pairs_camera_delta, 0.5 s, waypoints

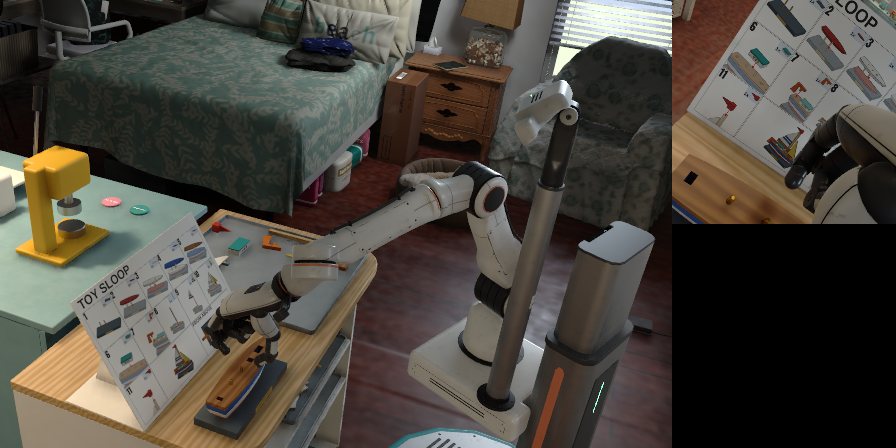R -195 276 1455, -9 88 46, -93 -24 28, 35, tips 22 27 164, 22 105 164, 9 62 105, -14 57 94, -30 55 85. Base. Camera 1070, 9 -87 -48

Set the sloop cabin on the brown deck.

position x=+26 y=-65 z=+78 rotation rx=+0.4 ry=-5.4 rz=+11.5 grip=-7 thumb thumb_x=+2 thumb_y=+4 thumb_z=-9 index index_x=+1 index_y=-6 index_z=-9 middle middle_x=+0 middle_y=+0 middle_z=+1 ring ring_x=+0 ring_y=+1 ring_z=+0 little little_x=+0 little_y=+0 little_z=-1
